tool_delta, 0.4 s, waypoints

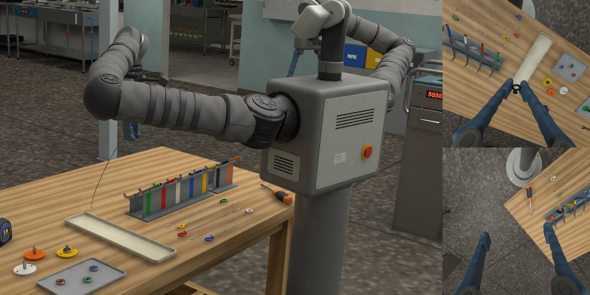R 309 346 2047, 0 100 0, -91 0 -41, 124. L -225 445 1628, 3 100 -1, -31 0 -95, 16. Camera 733, 2 28 96, 100 -6 0

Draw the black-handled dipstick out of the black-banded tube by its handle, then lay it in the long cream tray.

L498503525500500500495
